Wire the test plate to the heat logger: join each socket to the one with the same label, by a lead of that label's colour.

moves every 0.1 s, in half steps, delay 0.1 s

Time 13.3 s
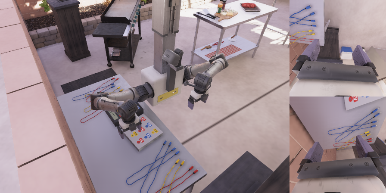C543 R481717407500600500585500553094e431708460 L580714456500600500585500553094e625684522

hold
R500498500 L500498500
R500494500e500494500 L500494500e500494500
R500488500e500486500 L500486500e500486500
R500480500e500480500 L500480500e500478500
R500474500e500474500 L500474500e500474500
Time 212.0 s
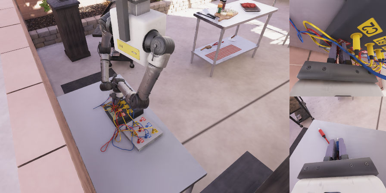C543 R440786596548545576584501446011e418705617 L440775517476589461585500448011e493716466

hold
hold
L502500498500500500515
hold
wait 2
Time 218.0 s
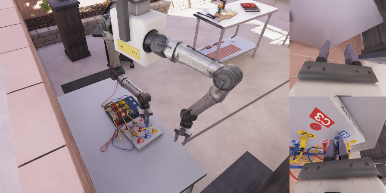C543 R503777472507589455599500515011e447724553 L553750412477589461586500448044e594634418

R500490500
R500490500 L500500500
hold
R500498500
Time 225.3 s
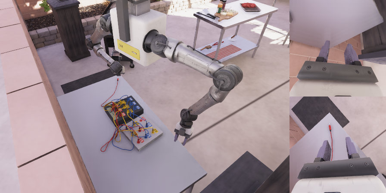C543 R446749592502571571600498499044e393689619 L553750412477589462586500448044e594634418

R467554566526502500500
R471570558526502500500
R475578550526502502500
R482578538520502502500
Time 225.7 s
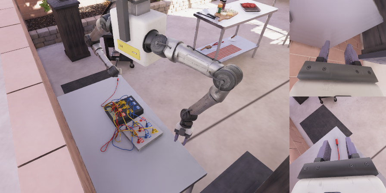C543 R439762607503554584600499497044e395691619 L553750412477589461586500448044e594634418

R486572528514502500500
R492558518508500500500e512528476
R496542508504500500500
R498522502
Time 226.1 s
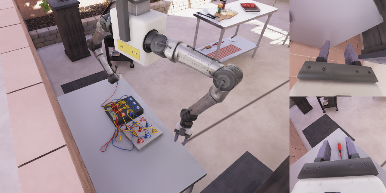C543 R436776613503545589600500496044e398697614 L553750412477589461586500448044e594634418

R500508500
hold
hold
R500504502500498500478
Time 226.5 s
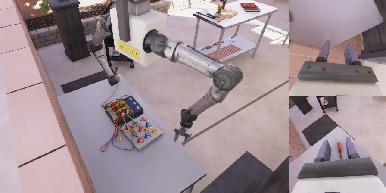C543 R436778613504545589600500496044e398697614 L553750412477589461586500448044e594634418

R500508504
R500512506500496500500
R500514508
R500516506500496500500
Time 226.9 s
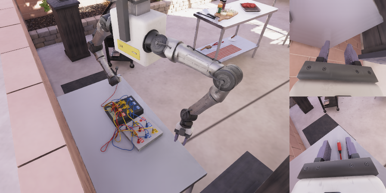C543 R436781614502545589600500498036e399698613 L553750412477589461586500448044e594634418

R500516504
R500518502
R500516502
R500514500
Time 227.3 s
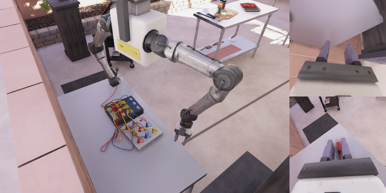C543 R436784615500545589600500500022e401700612 L553750412477589461586500448044e594634418

R500512500
R500508500
hold
R500502500498498500478
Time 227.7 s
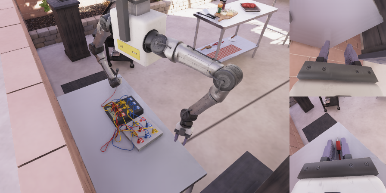C543 R436786615500545589600500500022e401701611 L553750412477589461586500448044e594634418

hold
R500502500500500500500
hold
hold
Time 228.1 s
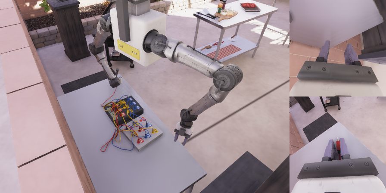C543 R436786615500545589600500500013e401701611 L552750412477589461586500448044e594634418

hold
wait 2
R502482498498502500500
R504462494494502502500
R506444488490502504500
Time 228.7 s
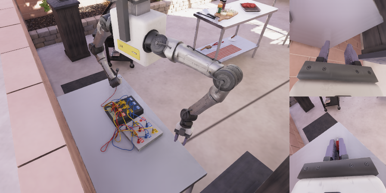C543 R436784614500546589600500500011e401700612 L553750412477589461586500448044e594634418

R510430480488504504500
R514420472482506506500
R516412464478508508500
R520412458474508508500
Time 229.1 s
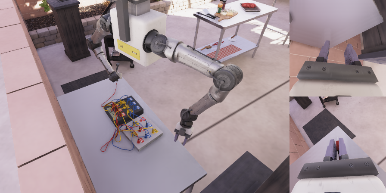C543 R438770610501555583600503497011e396692618 L553750412477589461586500448044e594634418

R525420452472508510500
R529434442472510510500
R531450432472510510500
R537468420470508510500
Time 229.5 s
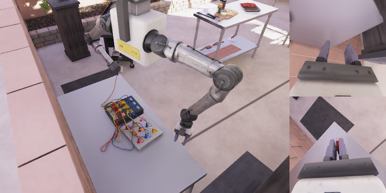C543 R443752600502571570599509489011e393686623 L553750412477589462586500448044e594634418

R541484412470508508500e524548468
R545498405470510508500e532560458
R543504401470510510500e543564452
R545504401470508510500e547564449
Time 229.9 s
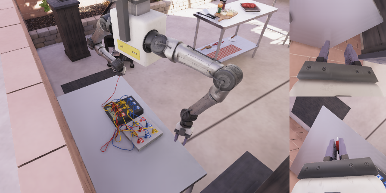C543 R452748580501585552597512480011e399695617 L553750412477589461586500448044e594634418

R545506401470508510500
R545506401470510510500
R545504399470510508500
R543502401472508508500
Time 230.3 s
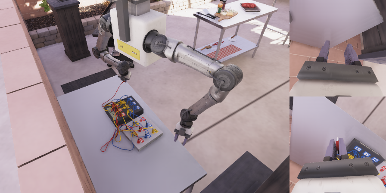C543 R463749556496596529594513469011e413712602 L553750412477589461586500448044e594634418

R543502401470508510500e547540431
R545504401470510510500e545536429
R543504401470510510500
R543502401470508510500
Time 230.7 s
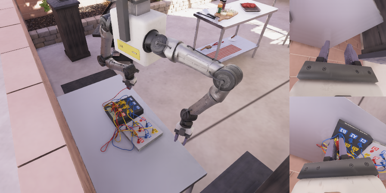C543 R472750536491599510591512461011e421718590 L553750412477589461586500448044e594634418

R545500401470508508500
R543502401470508508500e543516430
R541506402470508510500e541510430
R541514404470508510500e541506436
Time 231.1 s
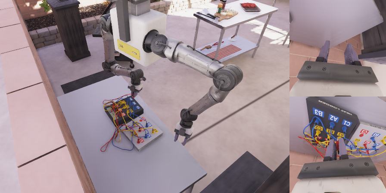C543 R483751511483597486587508452011e434724571 L553750412477589461586500448044e594634418

R541520408472508508500e541504442
R535524418474508506500e535502450
R529526430478506506500e530500458
R523524446482504506500e524498468
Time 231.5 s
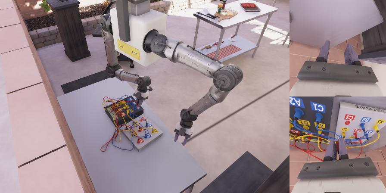C543 R490754494476592469584503445011e441724562 L553750412477589461586500448044e594634418

R518520460486504504500e518498476
R510512480
hold
hold
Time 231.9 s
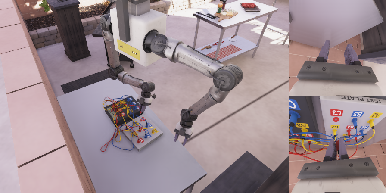C543 R494759484473588461582500443011e445724556 L553750412477589461586500448044e594634418

hold
hold
R500518500
R500536500
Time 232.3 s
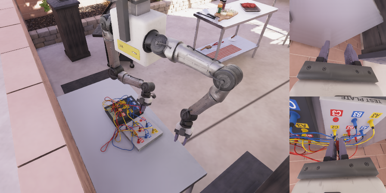C543 R494760485473588461582500443011e445724556 L553750412477589461586500448044e594634418

R500548500
R500554500
R500552500
R500542502e498500496
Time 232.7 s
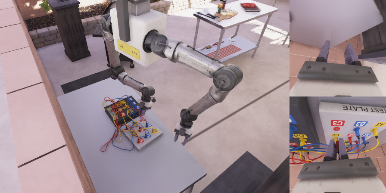C543 R494770485472588461582500443011e446724557 L553750412477589461586500448044e594634418

R500522502
R500506500
hold
R500500500
hold
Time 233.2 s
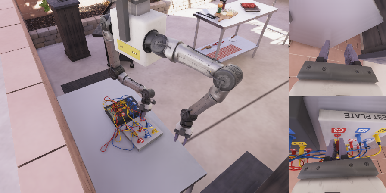C543 R494774485473588461582500443011e446724556 L553750412477589461586500448044e594634418

R500506498498500500500
R500510498
R500510500
R500508500
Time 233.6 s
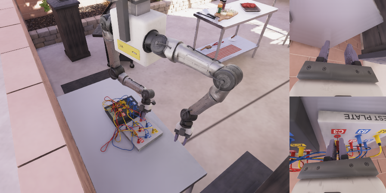C543 R494776484473588460582500443011e446724556 L553750412477589461586500448044e594634418

R500508500
R500508500
hold
hold
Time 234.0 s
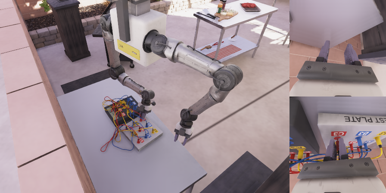C543 R494777484473587460582499443011e446724556 L553750412477589461586500448044e594634418

hold
R500508502
R502514502
R502514502
R504514504
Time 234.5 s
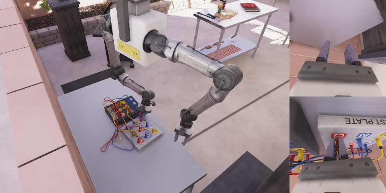C543 R494779484472587460582500443011e447724556 L552750412477589461586500448044e594634418

R504518504
R504520506
R504518506
hold
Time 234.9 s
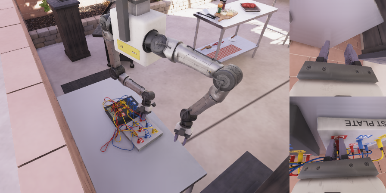C543 R494780484471586458582500442011e448724557 L552750412477589461586500448044e594634418

R502510502
R500500500
R500498498
hold
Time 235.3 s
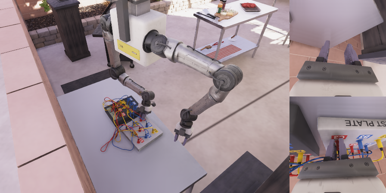C543 R494780484473587460582500443011e447724556 L553750412477589461586500448044e594634418

hold
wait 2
R500498500500500500515
hold
hold
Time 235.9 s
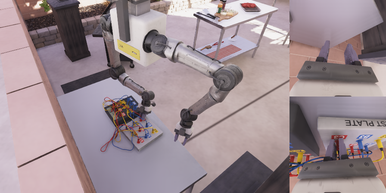C543 R494780484473588460582500443011e447724556 L553750412477589461586500448044e594634418

R500500500
hold
hold
R502490504
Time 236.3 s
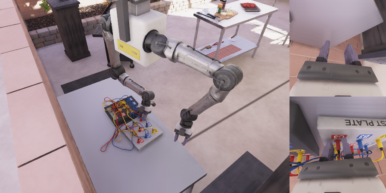C543 R494780484473588460582500443026e447724556 L553750412477589461586500448044e594634418

R506474510e494500504
R512456518500500500518e494500510
R514438524e498500516
R518426528e502502520
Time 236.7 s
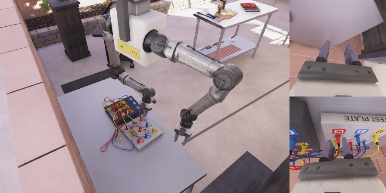C543 R496772487473588460582500443026e446724558 L552750412477589461586500448044e594634418

R518420530e506502518
R518426538500500500500e508502522
R519440548e512500528
R523458556e514500532
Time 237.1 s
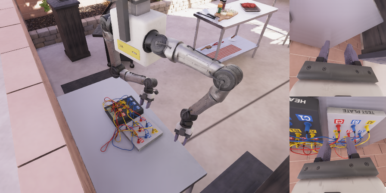C543 R500756495474588460582499443044e447724562 L553750412477589461586500448044e594634418

R527476562e514500534
R525490558e512498534
R521498548e514496536
R514500530e516496532
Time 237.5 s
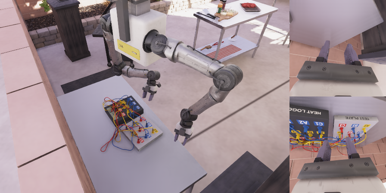C543 R506751509473588460582499443044e451724572 L553750412477589462586500448044e594634418

R506500514
hold
hold
hold
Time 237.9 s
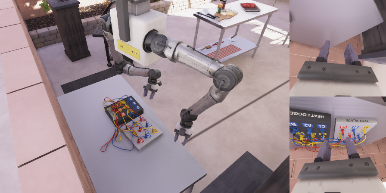C543 R506751511473588460582499443044e452724574 L553750412477589461586500448044e594634418

hold
hold
hold
hold
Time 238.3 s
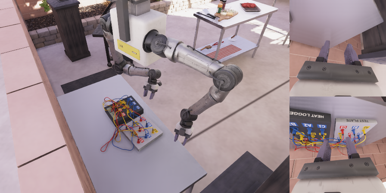C543 R506751511473588460582499443044e452724574 L553750412477589461586500448044e594634418

hold
hold
hold
hold
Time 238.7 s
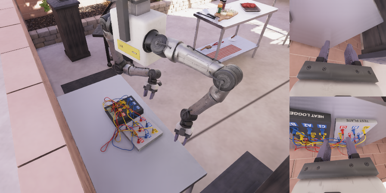C543 R506751511473588460582499443044e452724574 L553750412477589461586500448044e594634418

done
